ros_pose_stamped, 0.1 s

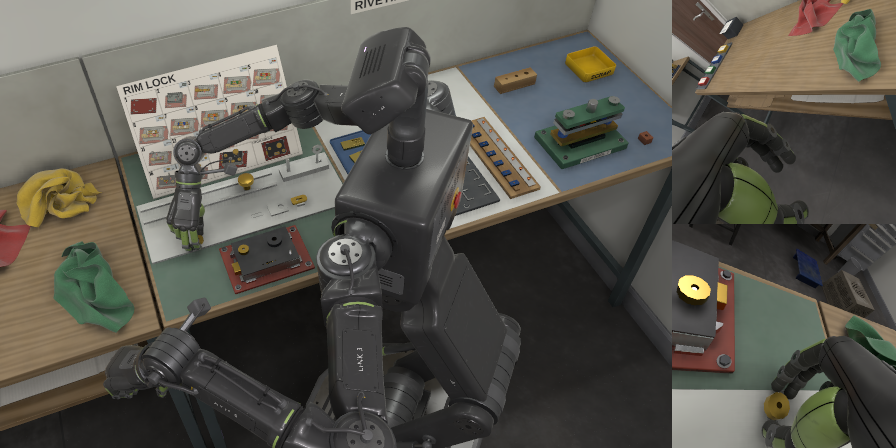R 533 8 843, 0 0 -100, -24 97 0, 28, tips 15 25 124, 24 68 126, 6 69 126, -10 40 66, -21 39 59. L 300 485 1101, 0 -1 -100, -100 0 0, 36, tips 15 -21 125, 24 -72 126, 6 -72 126, -10 -40 66, -22 -39 60. Base. Camera -233 861 2169, 27 -59 -76, -92 -39 -2
right_pose: {position: {x: 0.5331, y: 0.0082, z: 0.8428}, orientation: {x: -0.123, y: 0.992, z: -0.002, w: 0.001}}
right_gripper: {position: 0.0284}
right_thumb: {thumb_x: 0.0152, thumb_y: 0.0251, thumb_z: 0.1242}
right_index: {index_x: 0.0236, index_y: 0.0679, index_z: 0.1255}
right_middle: {middle_x: 0.0059, middle_y: 0.0691, middle_z: 0.1256}
right_ring: {ring_x: -0.0096, ring_y: 0.0401, ring_z: 0.0662}
right_little: {little_x: -0.0214, little_y: 0.0387, little_z: 0.0595}
left_pose: {position: {x: 0.2999, y: 0.4846, z: 1.1007}, orientation: {x: 0.707, y: -0.708, z: 0.004, w: 0.002}}
left_gripper: {position: 0.0364}
left_thumb: {thumb_x: 0.0155, thumb_y: -0.0207, thumb_z: 0.1248}
left_index: {index_x: 0.0242, index_y: -0.0720, index_z: 0.1255}
left_middle: {middle_x: 0.0061, middle_y: -0.0723, middle_z: 0.1255}
left_ring: {ring_x: -0.0098, ring_y: -0.0402, ring_z: 0.0659}
left_little: {little_x: -0.0215, little_y: -0.0393, little_z: 0.0596}
base: {forward: 0.0000, left: 0.0000, turn_left: 0.000}

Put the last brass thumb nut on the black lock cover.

right_pose: {position: {x: 0.5333, y: 0.0073, z: 0.8417}, orientation: {x: -0.121, y: 0.993, z: -0.003, w: 0.001}}
right_gripper: {position: 0.0202}
right_thumb: {thumb_x: 0.0152, thumb_y: 0.0291, thumb_z: 0.1242}
right_index: {index_x: 0.0236, index_y: 0.0631, index_z: 0.1256}
right_middle: {middle_x: 0.0059, middle_y: 0.0641, middle_z: 0.1256}
right_ring: {ring_x: -0.0097, ring_y: 0.0401, ring_z: 0.0663}
right_little: {little_x: -0.0212, little_y: 0.0386, little_z: 0.0595}
left_pose: {position: {x: 0.3002, y: 0.4846, z: 1.1006}, orientation: {x: 0.707, y: -0.708, z: 0.004, w: 0.002}}
left_gripper: {position: 0.0365}
left_index: {index_x: 0.0242, index_y: -0.0721, index_z: 0.1256}
left_middle: {middle_x: 0.0061, middle_y: -0.0721, middle_z: 0.1255}
left_ring: {ring_x: -0.0098, ring_y: -0.0403, ring_z: 0.0654}
left_little: {little_x: -0.0214, little_y: -0.0393, little_z: 0.0593}
base: {forward: -0.0001, left: 0.0000, turn_left: 0.000}
